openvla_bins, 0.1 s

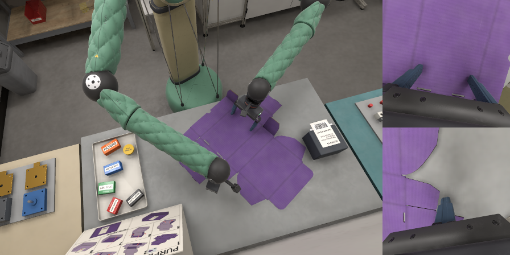R 105 231 915, 8 41 91, -38 85 -35, 0. L 245 -35 1023, -12 56 82, -67 -65 35, 110. Base. Camera 1802, -8 -41 -91

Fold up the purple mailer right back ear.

131 126 129 128 128 128 0 128 128 128 128 128 128 255 128 128 128
